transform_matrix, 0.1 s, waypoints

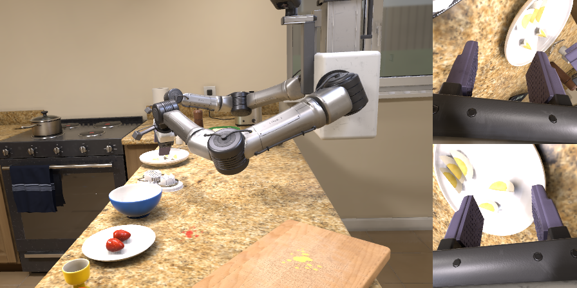R 682 -259 104, 24 37 -90, 12 -93 -36, 56. L 635 14 121, 26 -54 -80, 36 -72 60, 56. Base. Camera 337 1318 442, 7 -97 -24, -100 -6 -5
right matrix: 0.964 0.117 0.238 0.682 0.020 -0.927 0.375 -0.259 0.264 -0.356 -0.896 0.104; gripper: 0.056
left matrix: 0.897 0.356 0.263 0.635 0.442 -0.717 -0.539 0.014 -0.004 0.599 -0.801 0.121; gripper: 0.056
base: 0.000 0.000 0.000

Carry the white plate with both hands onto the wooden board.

right matrix: 0.980 0.122 0.158 0.684 0.041 -0.899 0.437 -0.271 0.195 -0.422 -0.885 0.102
left matrix: 0.903 0.343 0.259 0.631 0.430 -0.728 -0.534 -0.011 0.005 0.594 -0.805 0.111
base: 0.000 0.000 0.001
